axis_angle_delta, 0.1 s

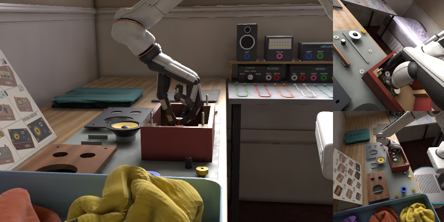R 559 -82 65, 0 0 -100, -87 -49 0, 11, tips 21 50 176, 34 82 178, 8 83 177, -14 61 79, -31 59 72. Base. Camera 257 999 347, 29 -93 -23, -96 -29 -2

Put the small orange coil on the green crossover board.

position: -0.1 0.0 -0.3; gripper: 0.0; thumb: 0.3 1.2 -0.3; index: -0.2 -1.0 -0.3; middle: 0.0 -0.5 -0.2; ring: 0.0 0.0 0.0; little: 0.1 -0.1 0.1
base: 0.0 0.0 0.0
